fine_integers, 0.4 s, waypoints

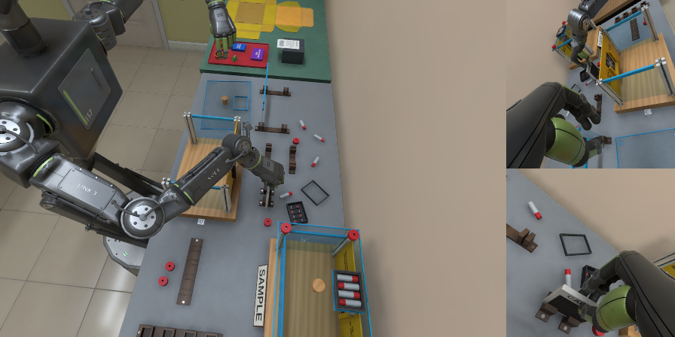R 610 -54 114, 0 0 -100, 100 0 0, 3, tips 15 35 124, 24 53 126, 6 53 124, -10 40 59, -21 40 53. L 394 334 312, 4 -8 -100, -42 90 -9, 16, tips 15 -31 124, 24 -63 125, 6 -62 125, -10 -40 66, -22 -39 60. Base. Camera 581 -520 892, -3 55 -83, 99 10 3
60997,-5434,11364,-22161,-22252,5,334,1481,3457,12424,2370,5260,12585,575,5322,12434,-951,3992,5882,-2109,3970,5315,39386,33445,31197,-6746,30457,-1343,1598,1483,-3135,12411,2373,-6251,12507,608,-6216,12475,-984,-3995,6588,-2154,-3876,5980,0,0,0

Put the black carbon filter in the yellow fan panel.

61068,-5408,19545,-22154,-22276,-6,0,1609,4798,11926,2167,4423,12269,543,4772,12152,-951,4092,5682,-2109,4070,5115,39370,33452,31207,-6749,30455,-1344,1594,1486,-3065,12408,2436,-6316,12520,606,-6210,12477,-988,-3991,6579,-2131,-3871,5984,0,3,3
